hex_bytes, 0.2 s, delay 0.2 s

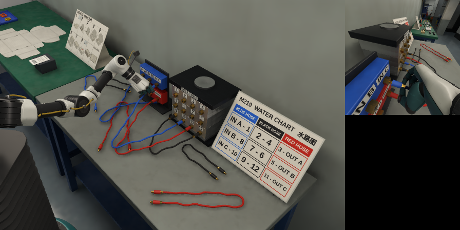R -106 1004 1416, 39 86 34, 65 0 -76, 0, tips 16 36 106, 19 56 108, 7 45 63, -10 43 56, -22 42 51. Base. Camera 2010, 1 64 77, 100 -1 0

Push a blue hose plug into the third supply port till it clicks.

800800800800800800FFF800800800800800800800800800800800800800800800800800800
